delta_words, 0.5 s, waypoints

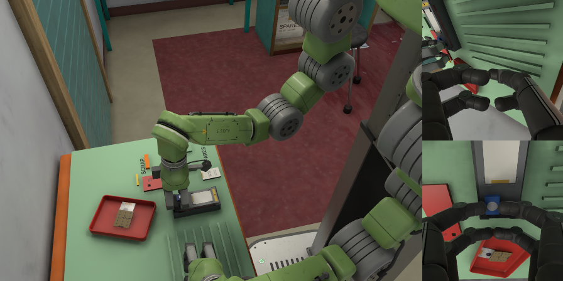R -110 795 529, -8 100 -2, 22 0 -98, 12, tips 19 -14 130, 18 14 131, -18 8 128, -18 -8 128. L -53 753 318, -30 77 57, -2 59 -81, 0, tips 0 0 147, 18 -11 108, -18 -11 109, -18 11 109. Base. Camera 1664, -1 73 68, 100 2 0

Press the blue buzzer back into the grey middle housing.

R right 1 down 7 away 1 close 12t500504498i500494497m500500500r500500500 L right 0 open 1t501500500i500500500m500500500r500500500 B500500500
